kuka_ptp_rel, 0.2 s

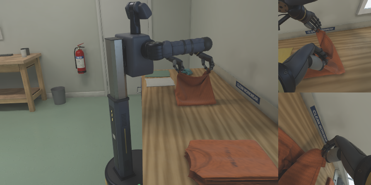R joints 94 17 -102 86 57 -107 76, 582 -151 1032, -23 -48 -85, 93 -38 -4, 0, tips 17 44 121, 20 60 125, 4 59 124, -12 54 122, -28 56 109. L joints 64 33 -77 133 42 -67 89, 376 -60 1031, -19 -49 -85, -93 35 1, 0, tips 16 -44 121, 21 -58 125, 5 -56 123, -12 -53 122, -28 -56 110. Torso joints 747. Base. Camera -668 -1420 1490, 43 84 -34, 88 -47 -4

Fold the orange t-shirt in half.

R: PTP_REL {A1 -0.13, A2 2.99, A3 0.16, A4 2.09, A5 -0.03, A6 -0.95, A7 1.10}
R: GRIP(0.0)
L: PTP_REL {A1 0.40, A2 -2.60, A3 -0.28, A4 -1.63, A5 0.68, A6 0.01, A7 -0.95}
SET_base({forward 0.0, left 0.0, turn_left 2.02})
